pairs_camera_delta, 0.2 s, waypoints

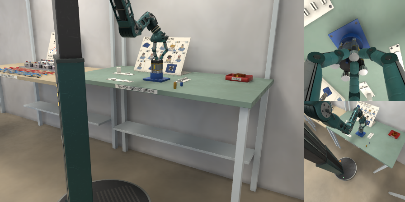R 39 -278 1631, -1 97 26, -100 -1 -2, 20, tips 0 -19 151, 16 9 152, -15 9 151. Base. Camera 1166, 0 -96 -26

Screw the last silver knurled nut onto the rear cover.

position x=+0 y=+2 z=+0 rotation rx=+0.6 ry=-30.3 rz=-8.5 grip=-2 thumb thumb_x=+0 thumb_y=+1 thumb_z=+0 index index_x=-1 index_y=-1 index_z=-1 middle middle_x=+0 middle_y=-1 middle_z=+0 | base forward=+0 left=+0 turn_left=+0.0
